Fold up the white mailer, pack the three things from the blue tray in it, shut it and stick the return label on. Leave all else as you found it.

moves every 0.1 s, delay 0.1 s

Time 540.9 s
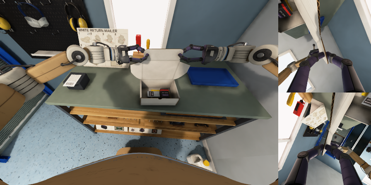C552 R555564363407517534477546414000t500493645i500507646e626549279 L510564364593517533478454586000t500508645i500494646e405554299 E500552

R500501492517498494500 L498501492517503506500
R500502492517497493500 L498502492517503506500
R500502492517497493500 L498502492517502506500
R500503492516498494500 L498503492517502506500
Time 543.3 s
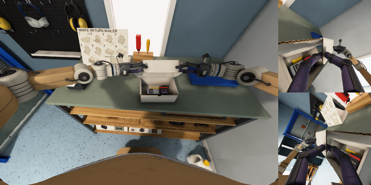C552 R555581357407517533530586540000t500495644i500508647e629551275 L509581358593517533530414459000t500506644i500493647e402554298 E500552

R500493495485503505500 L498494495485497495500
R500491495483503506500 L498493494483497494500
R500491496483503506500 L498492495483497494500
R500490496483504506500 L498491496483497494500
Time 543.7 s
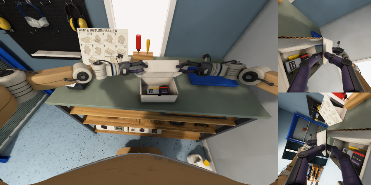C552 R555579356407517533526593525000t500495644i500508647e630551274 L509579356593517533526407475000t500506644i500493647e401554297 E500552

R500489497483504506500 L498490496482497494500t500479488i500538472
R500488498483503506500 L498489497482497494500
R500488499484503505500 L498489498485497495500
R500489499486503505500 L498490498487497495500
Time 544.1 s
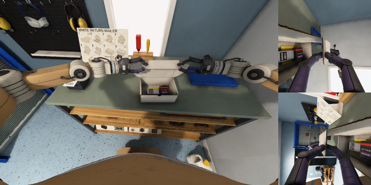C552 R555575355407517534518598500000t500495644i500508647e631550272 L509575355593517533518402501000t500506644i500493647e400554297 E500552

R500492498491502504500 L498493498491498497500
hold
Rt500521488i500461471
hold
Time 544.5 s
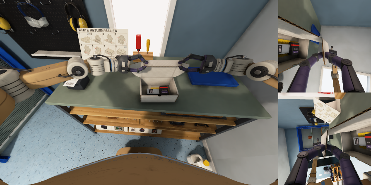C552 R555573355407517534513598486000t500495644i500508647e631550272 L509573355593518533514402514000t500506644i500494647e400554297 E500552

hold
Rt500511494i500478488 Lt500489495i500521488
Rt500500499i500499500 Lt500500499i500501500
R500498499t500498500i500502500 Lt500502500i500498500
Rt500496500i500504500 L499498499t500504500i500496500
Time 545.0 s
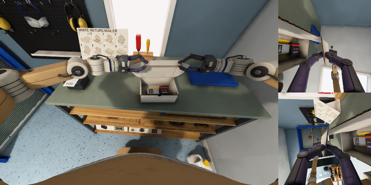C552 R555573355407517534513598486000t500493645i500509647e631550272 L509573355593518533514402514000t500508645i500492647e399554296 E500552

Rt500490500i500510499 L499498499500500499500t500510500i500488499
Rt500485501i500513499 Lt500515500i500486499
Rt500489501i500509500 Lt500512501i500490500
Lt500506501
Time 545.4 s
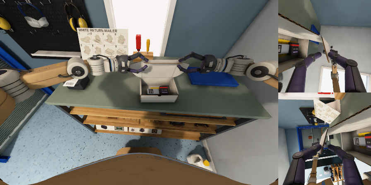C552 R555573355407517534513598486022t500481645i500519646e632550272 L509573355593517533513402514022t500520645i500482646e399554296 E500552

Lt500499501
hold
R507498499499500500500 L491498499499500500500
R522497499497501501500 L476498499497499499500
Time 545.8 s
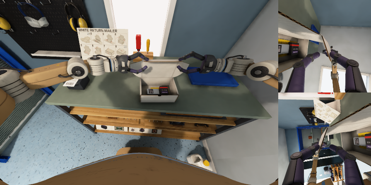C552 R555573355407517534512598485027t500478646i500521647e632550272 L509573355593517533513402515026t500522646i500479647e399554296 E500552

R531497499493501502500 L466498499493498498500
R531498501489502503500 L466499500489498496500
R524500503486503504500 L474500503487498495500e489498493
R515502504485503505500 L483503505485497495500
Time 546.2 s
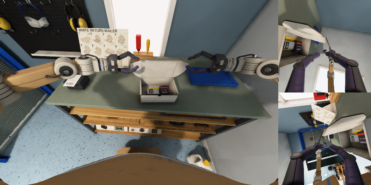C552 R568573356408518534508596473027t500478646i500521647e633548270 L496573356592517534508404527026t500521646i500479647e391553292 E500552

R509503505484503505500 L489504505484496495500
R506504505484503505500 L491504504483496495500
R506503504484504505500 L491503504484497495500
R506503504484504505500 L490503504484496494500
